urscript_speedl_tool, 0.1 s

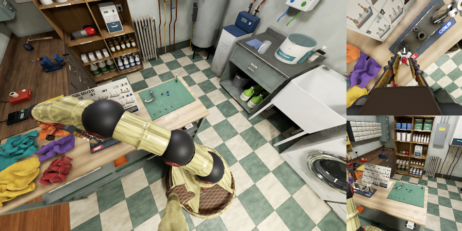R -563 706 263, 0 100 0, 95 0 -30, 30. Base. Camera 859, 1 86 50, 100 -1 0

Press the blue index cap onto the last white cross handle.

speedl(in_tool([0.000, 0.000, 0.000, 0.00, 0.00, 0.00]), a=5)
rq_move(198)
set_base([0.000, 0.000, 0.00])
